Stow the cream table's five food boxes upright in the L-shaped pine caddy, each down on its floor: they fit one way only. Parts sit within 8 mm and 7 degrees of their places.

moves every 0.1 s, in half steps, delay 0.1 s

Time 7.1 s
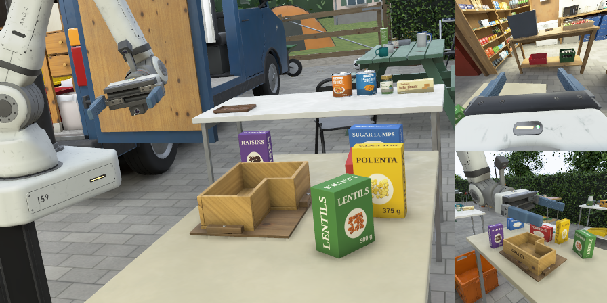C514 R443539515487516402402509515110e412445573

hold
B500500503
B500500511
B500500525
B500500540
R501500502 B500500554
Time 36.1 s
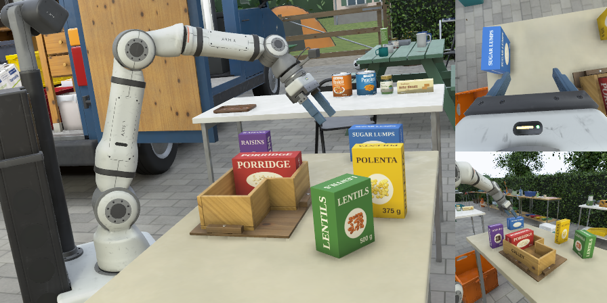C514 R561577619553581475457500410090e440516604

R584508556500504497500
R587512554500504497500
R584518549
R576524542499502498500
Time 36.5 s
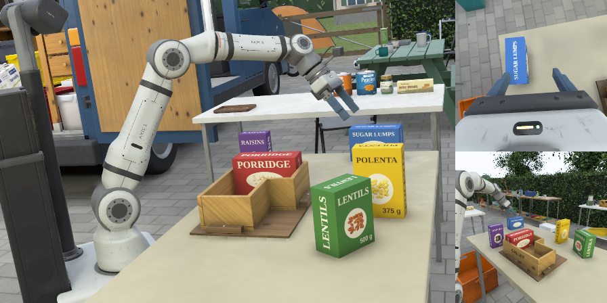C514 R579579631553580473454500411090e459524613

R556528523
R533528507
R515516496
hold
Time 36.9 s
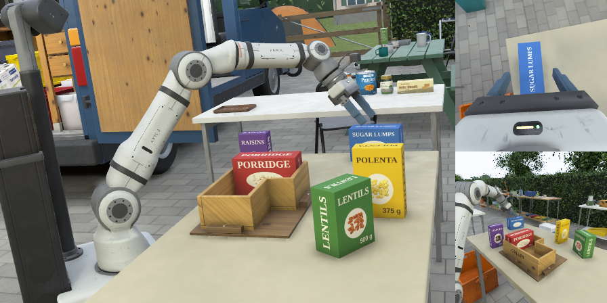C514 R590585635553580472454500411090e472534618

hold
hold
hold
R506510498
R511522494502502499500
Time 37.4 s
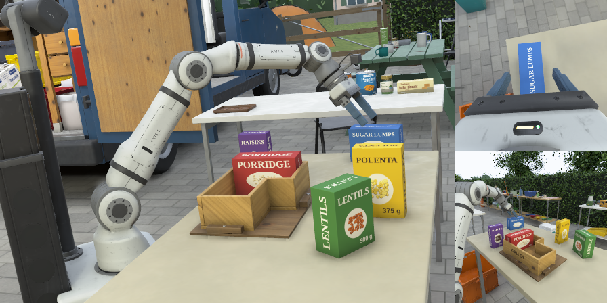C514 R590585635553580472454500411090e472534618

R515534491
R517534489500500500495
R515528493
R509518498500500500495
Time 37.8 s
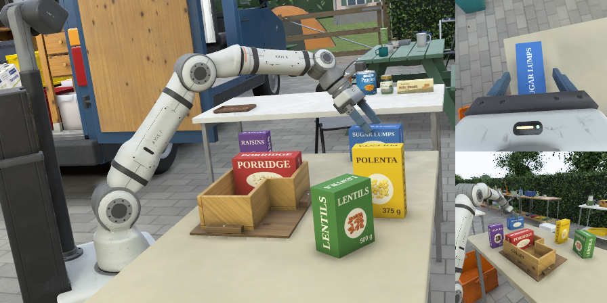C514 R593591633553580472453500412088e475536618

R502506499500500500495
R500502497500500500495
R500500500500500500495
R500498500500500500495
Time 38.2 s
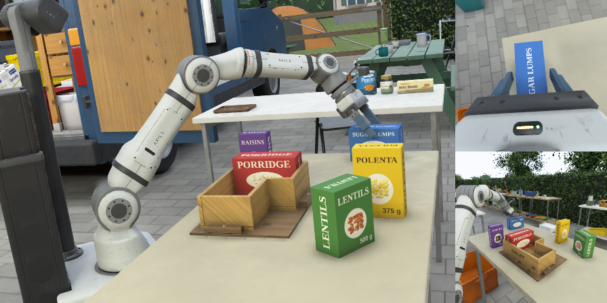C514 R595594633553580472453500412078e476537618

R500498500500500500495
R500500500500500500495
R498500501500500500495
R498500501500500500495
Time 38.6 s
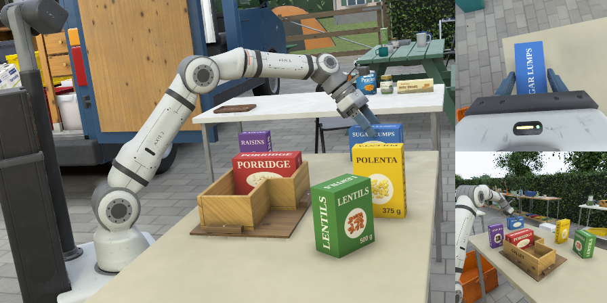C514 R595594633553580472453500412068e476537618

R500498500502500499495
R500500500500500500495
R499500498500500500495
R500500500500500500495
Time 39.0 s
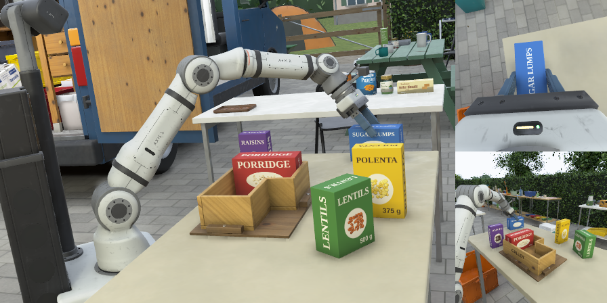C514 R595594633553580472453500412058e476537618

hold
R500500500500500500495
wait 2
R500480500
R496460498500502500500
R484432489500508497500
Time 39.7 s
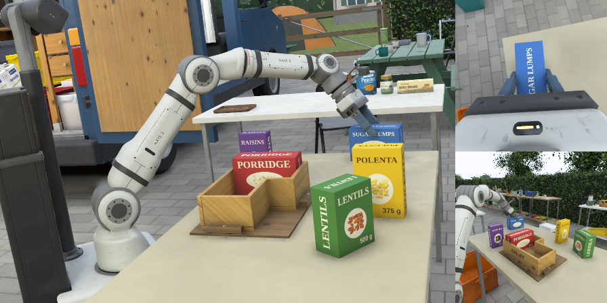C514 R595593633553580472453500412057e476537618

R467416477500512497500
R447422461499520498500
R433436446499528498500
R423448441500530500500
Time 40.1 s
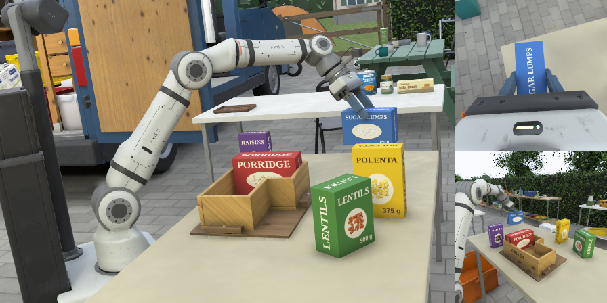C514 R588579628550580467445500417057e471532616

R419456439500532500500
R417462435500534500500
R415466437500534500500
R415468437500534500500
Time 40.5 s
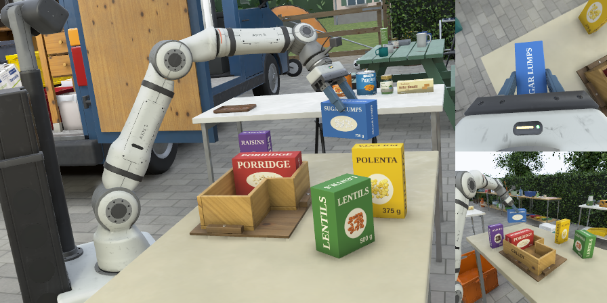C514 R571570615541580456427500432057e459524611

R414470438500534500500
R414474435500534500500
R414476435500536500500
R412478436500536500500
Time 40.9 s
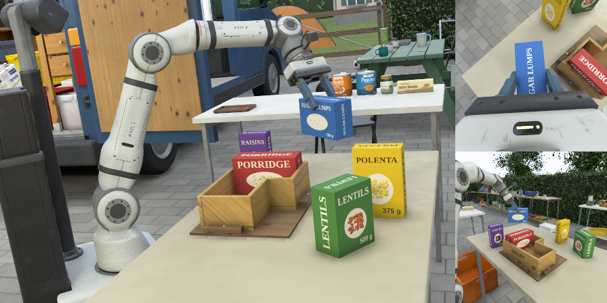C514 R553565601528580448412500453057e447518605

R412480436497536500500
R412480436497534500500
R417482438500534500500
R428484434500536500500
